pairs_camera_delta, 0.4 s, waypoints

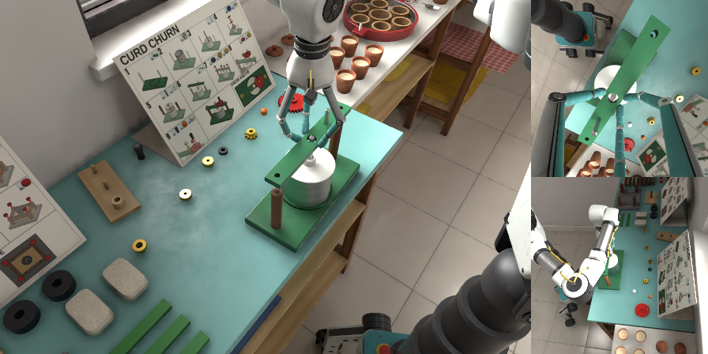R 83 -84 816, 3 63 78, -83 -42 37, 30, tips 0 -35 199, 11 8 198, -12 8 198. Base. Camera 1556, 0 -65 -76

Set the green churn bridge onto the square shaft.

position x=+0 y=+8 z=+9 rotation rx=-0.2 ry=+0.2 rz=-0.1 grip=-15 thumb thumb_x=+0 thumb_y=+19 thumb_z=-5 index index_x=-1 index_y=-13 index_z=-2 middle middle_x=+0 middle_y=-11 middle_z=-2 | base forward=+0 left=+0 turn_left=+0.0
